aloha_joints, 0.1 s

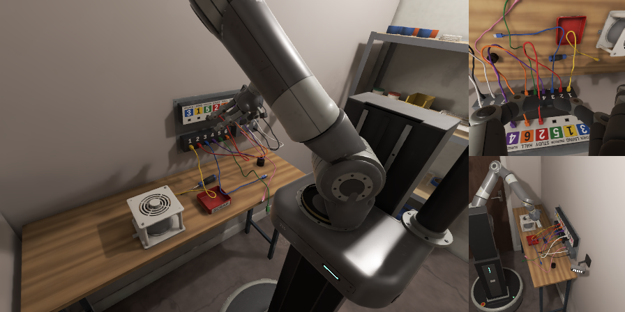R joints 47 44 -80 122 -82 -70 35, -62 -517 1157, 10 -39 -92, 99 -4 13, 22, tips 0 -24 158, 30 125 157, 0 22 160, -30 125 157. Torso joints 919. Base. Camera 475 157 1562, -52 -65 -55, -81 58 7
[0.815, 0.776, -1.403, 2.127, -1.427, -1.223, 0.614, 0.15, 0.000, -0.024, 0.158, 0.030, 0.125, 0.157, 0.000, 0.022, 0.160, -0.030, 0.125, 0.157, 0.919, 0.000, 0.000, 0.000]

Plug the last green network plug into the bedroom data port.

[0.806, 0.776, -1.406, 2.129, -1.428, -1.220, 0.617, 0.15, 0.000, -0.024, 0.157, 0.030, 0.125, 0.157, 0.000, 0.022, 0.160, -0.030, 0.125, 0.156, 0.919, -0.034, 0.000, -0.002]
